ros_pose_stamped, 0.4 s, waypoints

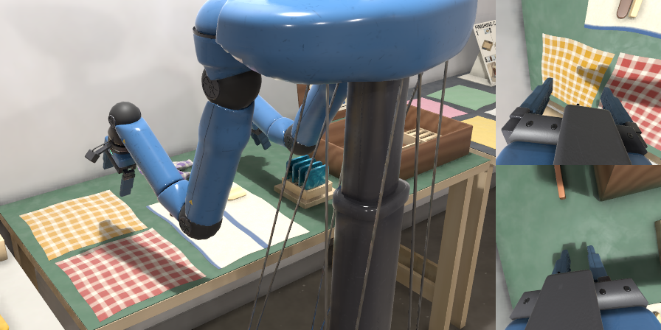R 539 -426 875, -10 -42 -90, -97 25 -1, 35. L 550 171 964, 42 -10 -90, -88 20 -43, 94. Base. Camera -680 1035 1678, 60 -68 -42, -75 -66 -1
right_pose: {position: {x: 0.5394, y: -0.4260, z: 0.8750}, orientation: {x: 0.597, y: -0.771, z: 0.141, w: 0.171}}
right_gripper: {position: 0.0354}
left_pose: {position: {x: 0.5500, y: 0.1706, z: 0.9643}, orientation: {x: -0.607, y: 0.764, z: -0.172, w: 0.135}}
left_gripper: {position: 0.0940}
base: {forward: 0.0000, left: 0.0000, turn_left: 0.000}

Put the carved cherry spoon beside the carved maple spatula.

right_pose: {position: {x: 0.5347, y: -0.5489, z: 0.8566}, orientation: {x: 0.585, y: -0.763, z: 0.140, w: 0.238}}
left_pose: {position: {x: 0.5499, y: 0.1705, z: 0.9643}, orientation: {x: -0.607, y: 0.764, z: -0.172, w: 0.135}}
base: {forward: -0.0002, left: 0.0001, turn_left: 0.000}
